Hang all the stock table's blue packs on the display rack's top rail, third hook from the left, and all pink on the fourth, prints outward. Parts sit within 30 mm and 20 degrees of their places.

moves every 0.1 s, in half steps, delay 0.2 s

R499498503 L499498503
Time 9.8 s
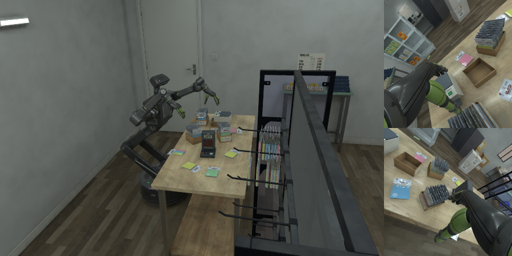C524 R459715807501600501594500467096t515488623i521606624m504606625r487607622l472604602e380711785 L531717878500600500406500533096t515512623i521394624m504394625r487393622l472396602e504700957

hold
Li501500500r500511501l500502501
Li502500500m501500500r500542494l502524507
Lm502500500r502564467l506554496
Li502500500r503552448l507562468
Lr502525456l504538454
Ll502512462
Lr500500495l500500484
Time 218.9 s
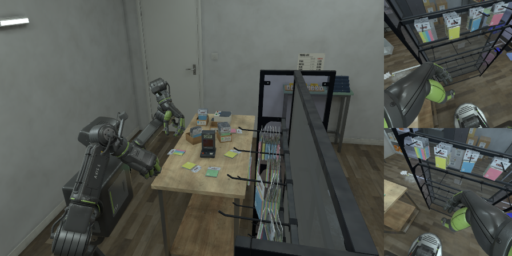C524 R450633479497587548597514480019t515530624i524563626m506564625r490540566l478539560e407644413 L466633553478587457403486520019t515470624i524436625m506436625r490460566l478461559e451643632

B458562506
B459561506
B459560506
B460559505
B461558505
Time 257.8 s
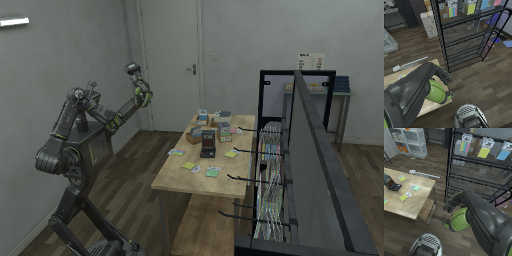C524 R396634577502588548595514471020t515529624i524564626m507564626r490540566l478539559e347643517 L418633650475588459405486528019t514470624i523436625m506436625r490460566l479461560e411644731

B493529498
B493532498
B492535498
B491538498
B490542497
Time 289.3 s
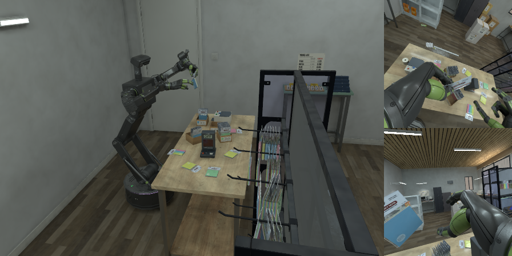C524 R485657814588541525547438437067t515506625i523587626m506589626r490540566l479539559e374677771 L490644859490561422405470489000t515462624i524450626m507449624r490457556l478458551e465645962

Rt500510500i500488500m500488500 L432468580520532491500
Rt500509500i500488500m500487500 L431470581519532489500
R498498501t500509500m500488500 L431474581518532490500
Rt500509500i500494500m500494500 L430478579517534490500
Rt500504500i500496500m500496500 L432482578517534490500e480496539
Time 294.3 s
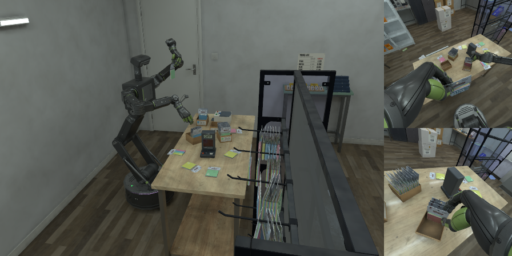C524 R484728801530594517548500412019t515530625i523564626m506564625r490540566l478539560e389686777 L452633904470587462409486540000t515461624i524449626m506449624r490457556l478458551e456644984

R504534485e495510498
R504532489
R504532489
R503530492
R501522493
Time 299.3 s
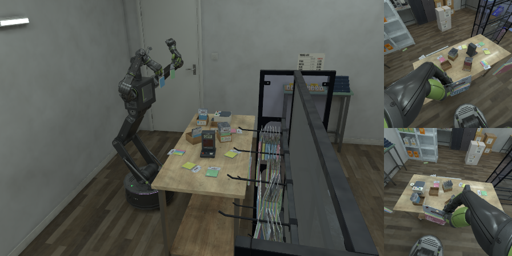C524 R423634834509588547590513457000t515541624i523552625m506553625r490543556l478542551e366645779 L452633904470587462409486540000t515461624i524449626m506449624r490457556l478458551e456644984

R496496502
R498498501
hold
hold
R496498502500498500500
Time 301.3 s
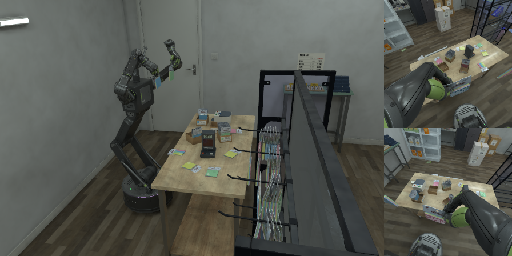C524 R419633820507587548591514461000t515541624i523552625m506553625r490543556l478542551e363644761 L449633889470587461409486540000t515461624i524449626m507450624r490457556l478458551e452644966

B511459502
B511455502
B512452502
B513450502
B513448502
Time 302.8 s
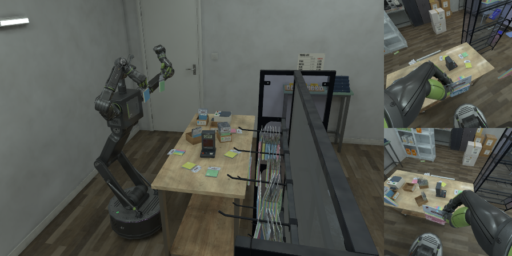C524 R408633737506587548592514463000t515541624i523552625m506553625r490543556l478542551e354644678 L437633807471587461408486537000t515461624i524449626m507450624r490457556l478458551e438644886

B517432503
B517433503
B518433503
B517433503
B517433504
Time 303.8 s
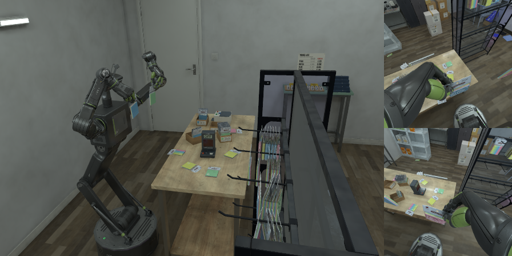C524 R400633660505587548593514466000t515541624i523552625m506553625r490543556l478542551e347644597 L427633730472587460407486535000t515461624i524449626m506450624r490457556l478458551e425644807

B515442502
B515443502
B514446503
Rt502510496i498493497m500496498 B513449503
B512451502
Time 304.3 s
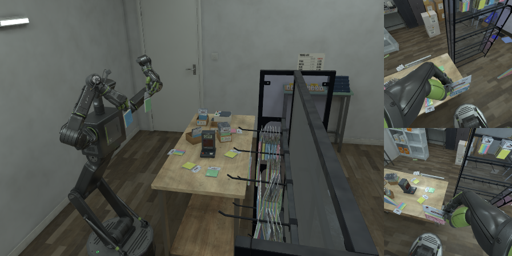C524 R397633627505587548593514467000t515541624i523552625m506553625r490543556l478542551e345644565 L423633698472587460407486534000t515461624i524449626m506450624r490457556l478458551e421644776

B512453502
B511456502
B510460502
B509463502
B509466502
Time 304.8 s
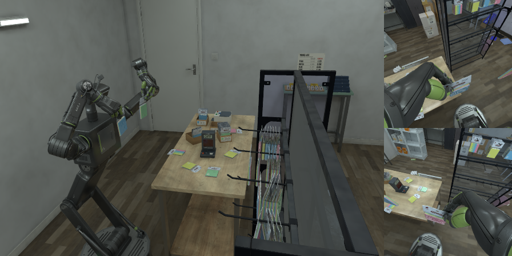C524 R395633601504587549594514467000t515540624i523551625m506553625r490543556l478542551e343644540 L421633673473587460407486533000t515461624i524449626m506450624r490457556l478458551e418644751

B508470501
B507473501
B506476501
B505480501
B504484501
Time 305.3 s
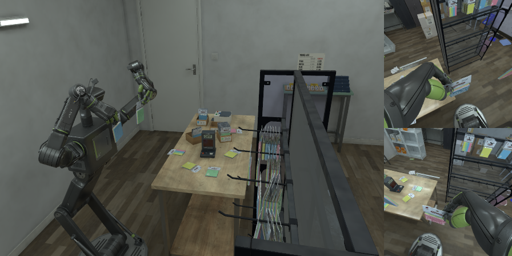C524 R394633584504587549594514468000t515540624i523551625m506553625r490543556l478542551e343644523 L419633656473587459406486533000t515461624i524449626m506450624r490457556l478458551e416644735

B503488501
B502492500
B501496500
B501498500
B503496501
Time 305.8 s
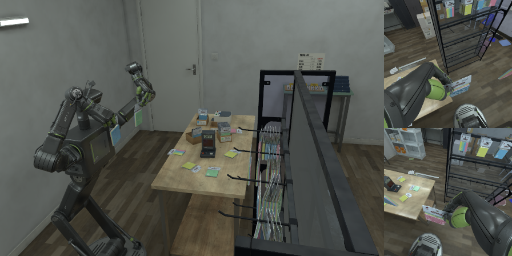C524 R393633577504587549594514468000t515540624i523551625m506553625r490543556l478542551e342644517 L418633649473587459406486532000t515461624i524449626m506450624r490457556l478458551e415644729

B507491501
B511486501
B515482501
B518478501
B522473502
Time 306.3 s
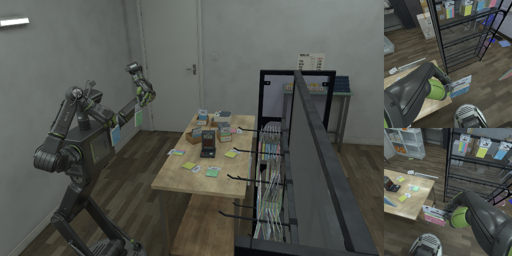C524 R395633574504588548594513468000t515540624i523551625m506553625r490543556l478542551e345645510 L420633645473587459406486532000t515461624i524449626m506450624r490457556l478458551e418644722

B525469503
B528465503
B531461503
B534458503
B536456503
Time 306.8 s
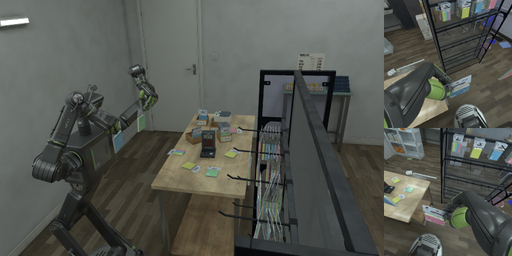C524 R403633554503588548594514469000t515540624i523551625m506553625r490543556l478542551e354644489 L427633626474587459406486531000t515461624i524449626m506450624r490457556l478458551e424644702

B538452503
B540450503
B542447504
B544446504
B545444504
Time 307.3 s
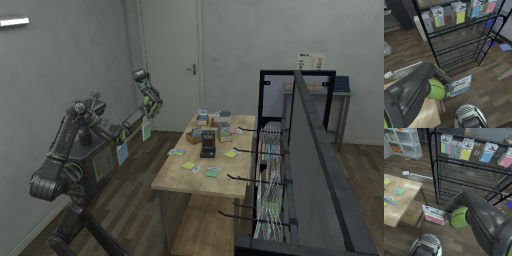C524 R416633524503587548595514470000t515540624i523551625m506553625r490543556l478542551e368644458 L439633596474587459406486530000t515461624i524449626m506450624r490457556l478458551e435644672

B545444504
B546443504
B547442504
B547442505
B546444505
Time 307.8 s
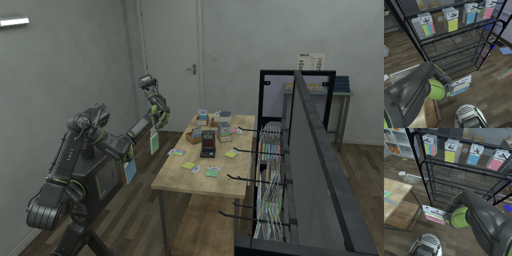C524 R431633488502587549595514472000t515540624i523551625m506553625r490543556l478542551e384644421 L453633560475587458405486529000t515461624i524449626m506450624r490457556l478458551e449644636

B545444504
B544445504
B543447504
B541449503
B539451503
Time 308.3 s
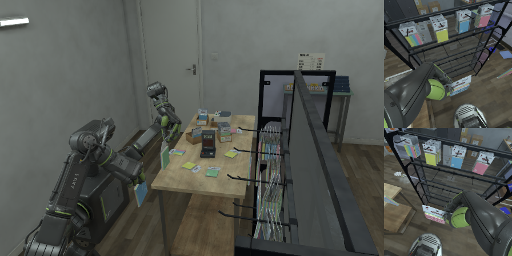C524 R447633452501587549595514473000t515540624i523551625m506553625r490543556l478542551e401644386 L468633525475587458405486527000t515461624i524449626m506450624r490457556l478458551e462644602

B537454503
B535456504
B533459503
B530463503
Ri499494498m500497499 B526467502
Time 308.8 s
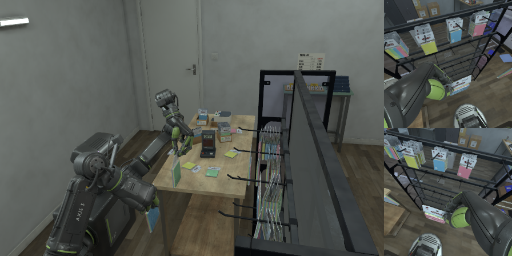C524 R461633423500587549596514475000t515540624i523551625m506553625r490543556l478542551e415644357 L481633496476587458404486526000t515461624i524449626m506450624r490457556l478458551e473644573

B523471502
B520475502
B517480502
B513484501
B510488501
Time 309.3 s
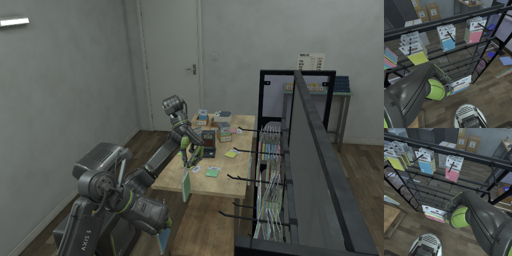C524 R470633404500587549596514476000t515540624i523552625m507553625r490543556l478542551e424644339 L489633477476587457404486525000t515461624i524449626m506450624r490457556l478458551e480644556

B506493501
hold
hold
hold
hold
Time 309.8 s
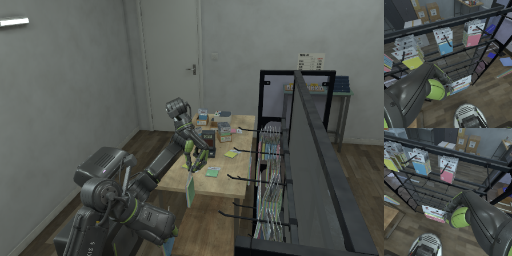C524 R472634399500587549596514476000t515540624i523552625m507553625r490543556l478542551e426644335 L492633472476587457404486525000t515461624i524449626m506450624r490457556l478458551e482644552

hold
R521494501 L517492487
R543486506 L533486477
R565478510 L552478468
R580474515 L563474463
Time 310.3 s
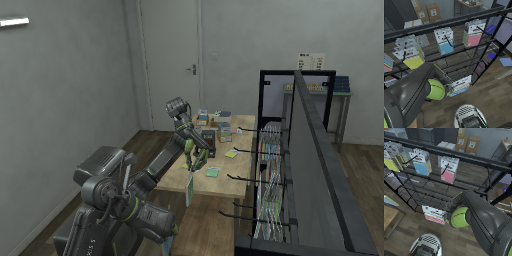C524 R475633400500587549596514476000t515540624i523552625m507553625r490543556l478542551e429643337 L494632472476587457404486525000t515461624i524449626m506450624r490457556l478458551e483643550

R585474517 L566472460
R583474516 L566472458
R567478512500502498500 L551476466t502490496i499504498m500504498
R548482508 L535482475
R522488507 L517488487
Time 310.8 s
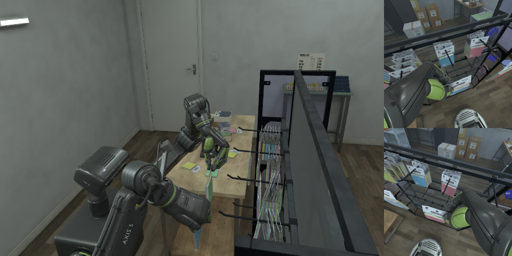C524 R497626404499587549596514476000t515540624i523552625m507553625r490543556l478542551e441638348 L511626461476587458404486525000t515461624i524449626m506450624r490457556l478458551e489638536

hold
hold
L496498501
hold
hold
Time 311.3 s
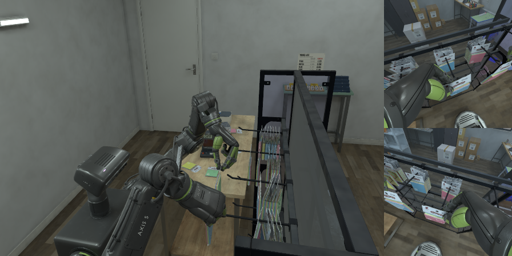C524 R502625405500587548596514475000t515540624i523552625m507553625r490543556l478542551e443637350 L515624459476587457404486525000t515461624i524449626m506450624r490457556l478458551e489637533

hold
hold
hold
R507504496 L505506497
R516512490 L515512492
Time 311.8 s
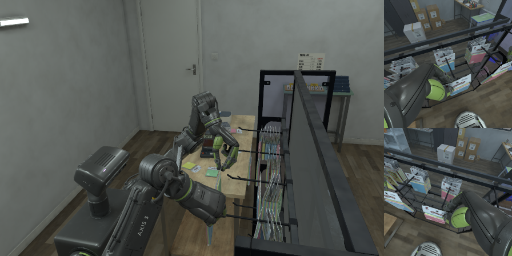C524 R502625405500587549596514475000t515540624i523552625m507553625r490543556l478542551e443637350 L515624459476587457404486525000t515461624i524449626m506450624r490457556l478458551e489637533

R522516488e503506497 L520516491e503504497
R520514491 L518514491
R517510494500500500500 L516512496
R513510495 L512510499
R513512495t502510497i499495498m499495498 L514512498
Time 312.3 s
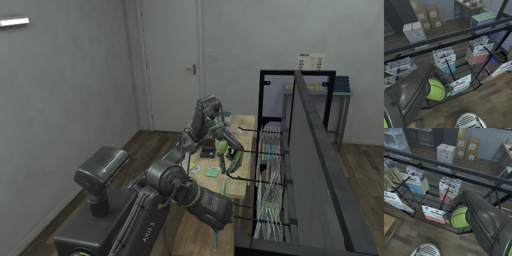C524 R507628403500587549596514475000t515540624i523551625m507553625r490543556l478542551e444639350 L520628456476587457404486525000t515461624i524449626m506450624r490457556l478458551e490639533

R515512494 L516512498
R509506496 L510508498
hold
R494498501
hold
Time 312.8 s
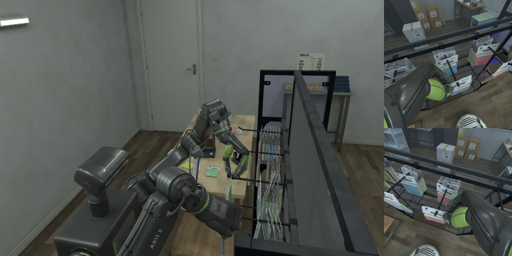C524 R511631401500587548596514475000t515540624i523551625m506553625r490543556l478542551e445640349 L524631456476587457404486525000t515461624i524449625m507449624r490457556l478458551e492640533

hold
hold
hold
R500498498 L498498500
hold
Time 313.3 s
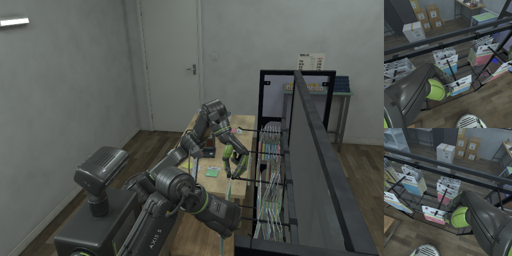C524 R511631401500587548596514475000t515540624i523551625m506553625r490543556l478542551e445640349 L524631456477587457404486525000t515461624i524449625m507449624r490457556l478458551e492640533

R496498501
hold
hold
hold
L498498500
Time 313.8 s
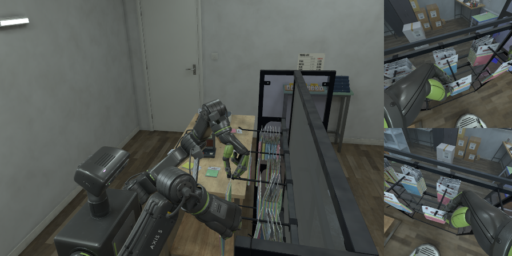C524 R511631401500587548596514475000t515540624i523551625m506553625r490543556l478542551e445640349 L524631456477587457404486525000t515461624i524449625m507449624r490457556l478458551e492640533

hold
hold
R502500500500502500500 L502500500500498500500
R508504498500506498500 L508502500501496498500
R517504496499514494500 L520502497500486494500
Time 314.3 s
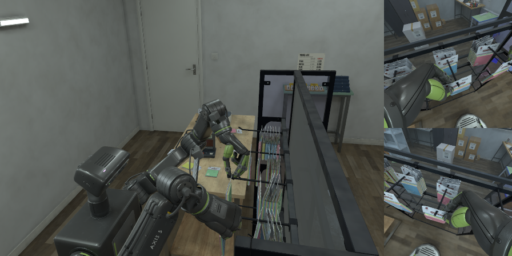C524 R511631401500587548596514475000t515540624i523551625m506553625r490543556l478542551e446641349 L524631456477587457404486525000t515461624i524449625m507449624r490457556l478458551e492640533

R527500493496524491500 L529502493499476490500
R533498492495528489500 L532500490498472486500
R535500491495528487500 L534500489498472486500
R541502490498520490500 L539500490498480492500
R544502487 L545500489499492496500t501491497m499505497
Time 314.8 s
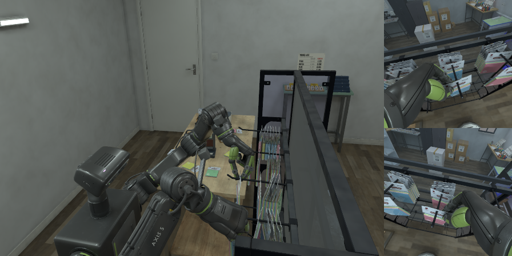C524 R519632399514588545590507458000t515540624i523551625m506553625r490543556l478542551e446640350 L532632454492588454400494507000t515461624i524449625m507449624r490457556l478458551e492639531

R542502487500502500500 L542500487
R532500490 L532500490
R517498494 L517500494
R503498497 L503498497
hold
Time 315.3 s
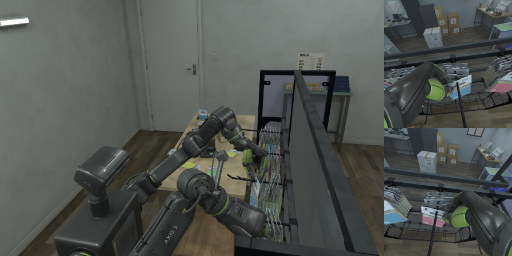C524 R530633396519588543588504452000t515540624i523551625m506553625r490543556l478542551e450640354 L543632451496588453400496501000t515461624i524449625m506449624r490457556l478458551e494640526

hold
hold
hold
hold
hold
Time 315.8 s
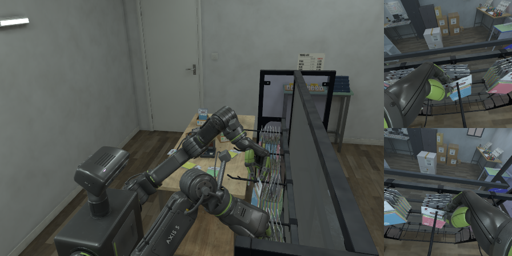C524 R530633396519588543588504452000t515540624i523551625m506553625r490543556l478542551e450640354 L543632451497588453400497501000t515461624i524449625m506449624r490457556l478458551e494640526

L497498497
hold
hold
hold
R494498500t501509497i499496498m500495497 L494498500t501491498i499503499
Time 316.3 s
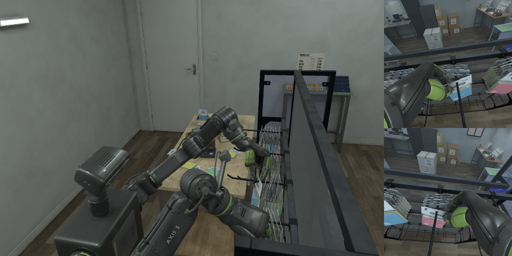C524 R530633396519588543588504452000t515540624i523551625m506553625r490543556l478542551e450640354 L543632451497588453400497501000t515461624i524449625m506449624r490457556l478458551e494640526

R490498501t501504499i500498499m500498499 L490498501t501496499i500501499m500502499
R488498501t500499500i500501500m500501500e493496496 L488498501t500501500i500499500m500499500
R487496499t500497500i500502500m500503500 L488496501t500503500i500498500m500497500
R488490495t499495500i500504500m500505500 L491490506t500505500i500496500m500495500
R489486490t499490500i500512500m500510500r500499502l500499501 L495484512t500510500i501486500m500490500r500501502l500501501
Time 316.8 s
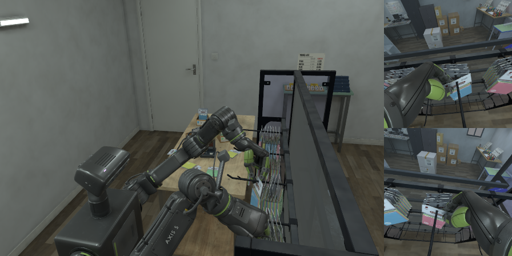C524 R529633397519588543588504452000t516539624i524553626m506554625r490543556l478542551e449639353 L542632451497588453400497501000t515462624i524448626m506448624r490457556l478458551e493640527

R490478484t500493500i500510500m500508500r500498506l501498505 L499476521t500506500i500489500m500491501r500502506l501502505
R480472480r500498504l500499504 L494472526m500493501r500502504l500502503
R452476490500494502500r500497504l501498504 L465478534501506504500i499499500r500503504l501502506e485490522
R421486499501488504500r500498504l501498503 L434486540501512506500r500502504
R405494508501484506500l501499503 L413492541501514506500
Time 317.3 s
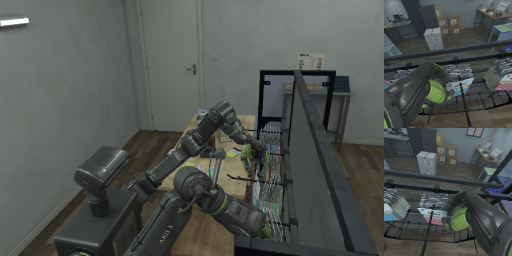C524 R525628393519588543588504453018t515531624i524564625m506564625r490541560l478540555e446638352 L541628456496588453400496502019t515470624i524436626m506438625r490459560l478460554e491637529

R402498513501484506500 L408498536500516506500l500500502
R403506515503484505500r500500502l500500501e462510466 L407506532500514508500r500500502
R405512516503486505500l500500501 L410512529502512508500
R407514517501488506500r500501501l500500501 L412514527501512506500r500499501e482510542
R407516517501488506500r500501501 L412518527501510506500r500499501
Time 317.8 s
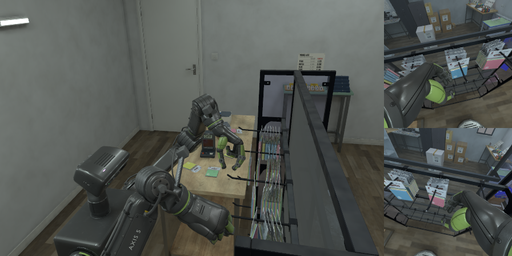C524 R500628395509588547593508465018t515530624i524564625m506564625r490539565l479538558e436641342 L517628466485588455401491514019t515470624i524436626m506437625r490461565l478461559e487640542

R412516518501490506500 L416516526501510506500
R422514516501492506500 L425514521501508504500
R439510511501492504500 L440510517499506504500
R457506509501494504500 L458506513501506504500
R477502506 L479502505500504502500
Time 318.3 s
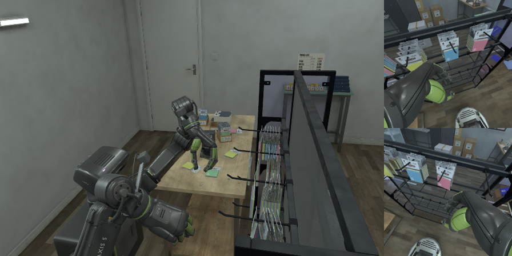C524 R477633399502588548596512473018t515530624i524564625m506564625r490540566l479539559e428644336 L495632472479588457403487522019t515470624i524436626m506437625r490460566l478461559e483643551

R492500502
R498498500500498500500
hold
hold
hold
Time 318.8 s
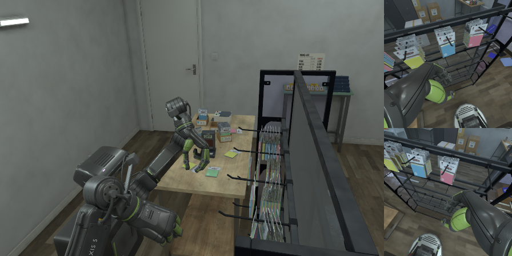C524 R473633400500588548596514476018t515530624i524564625m506564625r490540566l479539559e427644336 L492633473476587457404486524019t515470624i524436626m506437625r490460566l478461559e482644552

hold
L497498503
hold
hold
hold
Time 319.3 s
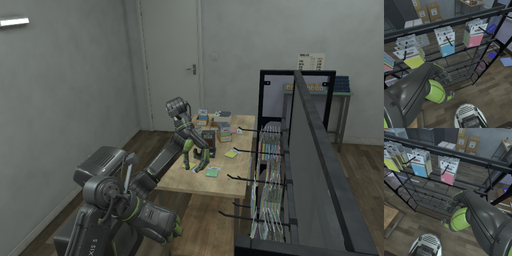C524 R473633400500588548596514476018t515530624i524564625m506564625r490540566l479539559e427644336 L492633473476587457404486524019t515470624i524436626m506437625r490460566l478461559e482644552

R496498501
hold
hold
hold
hold
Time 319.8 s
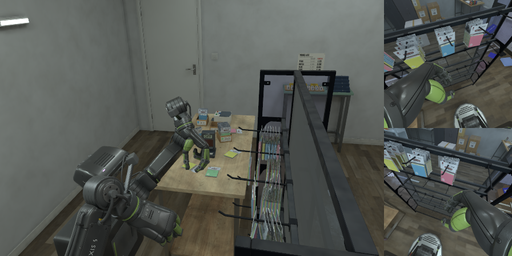C524 R473633400500588548596514476018t515530624i524564625m506564625r490540566l479539559e427644336 L492633474476587457404486524019t515470624i524436626m506437625r490460566l478461559e482644552

B496503498
B491508496
B486513493
B481518491
B476522489
B471526487
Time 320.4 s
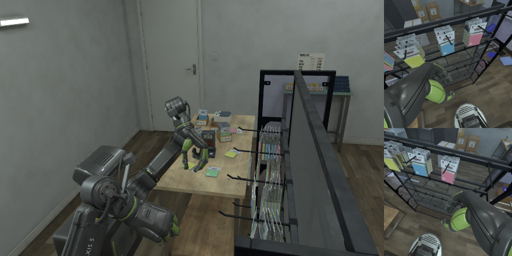C524 R469634403500587549596514475018t515530624i524564625m506564625r490540566l479539559e421644342 L489633476476588458404486526019t515470624i524436626m506437625r490460566l478461559e480644557

B467530485
B463533484
B460536482
B457540480
B455543479
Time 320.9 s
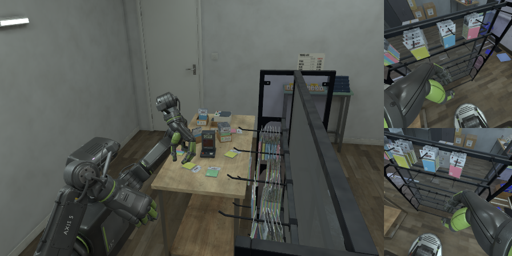C524 R453633420503587548594514469018t515530624i524564625m506564625r490540566l479539559e401644362 L477633492474587459406486531019t515470624i524436626m506437625r490460566l478461559e472644574

B452545478
B449547477
B448547476
B447549476
B447549476
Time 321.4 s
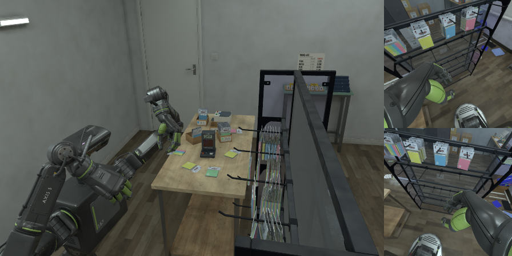C524 R432633447507588548591514462018t515530624i524564625m506564625r490540566l479539559e374644394 L461633517470587462409486538019t515470624i524436626m506437625r490460566l478461559e463644598

B447549476
B447549475
B448549475
B449548476
B451546478
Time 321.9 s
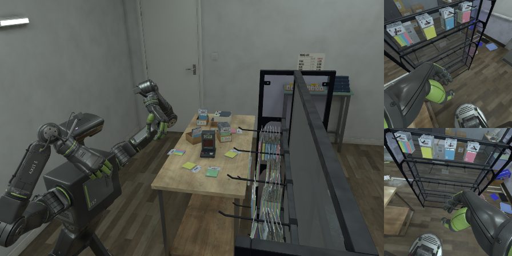C524 R410633478511587547587514453018t515530624i524564625m506564625r490540566l479539559e348644430 L446633545467587465413486547019t515470624i524436626m506437625r490460566l478461559e456644626

B453544479
B455541480
B459537481
B462535482
R499500496 B466532484
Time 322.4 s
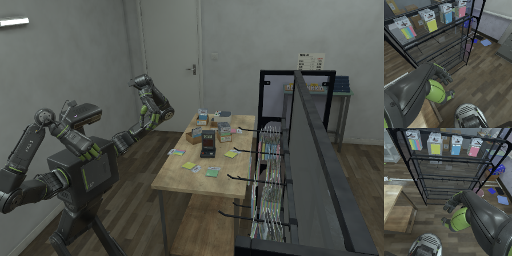C524 R394633508515588546583514446018t515530624i524564625m506564625r490540566l479539559e328644464 L435633572464587467417486554019t515470624i524436626m506437625r490460566l478461559e451644651

B470528486
B474523489
B479519491
B484514493
B489510495
